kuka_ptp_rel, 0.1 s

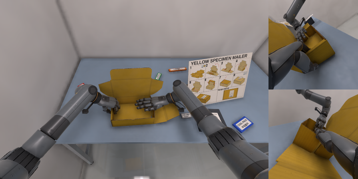R joints 31 20 -21 54 91 -78 -86, 535 -102 788, -14 37 -92, 5 93 37, 26, tips 51 105 74, 33 143 96, 6 153 102, -22 144 97. L joints 19 30 -27 88 73 -69 -65, 520 129 813, 1 -9 -100, -9 99 -10, 11, tips 17 -30 123, 24 -56 125, 6 -58 124, -14 -58 121. Torso joints 742. Base. Head 0 50. Camera 124 1 1493, 64 0 -76, 0 -100 0

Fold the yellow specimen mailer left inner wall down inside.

R: GRIP(26.7)
L: PTP_REL {A1 -0.01, A2 0.01, A3 0.03, A4 -0.03, A5 0.04, A6 -0.01, A7 -0.06}
L: GRIP(0.0)
L: SET_thumb({thumb_x 1.2, thumb_y -9.8, thumb_z -4.3})
L: SET_index({index_x 0.0, index_y 5.2, index_z -2.2})
L: SET_middle({middle_x 0.0, middle_y 2.5, middle_z -0.1})
L: SET_ring({ring_x 0.0, ring_y 2.5, ring_z -0.9})
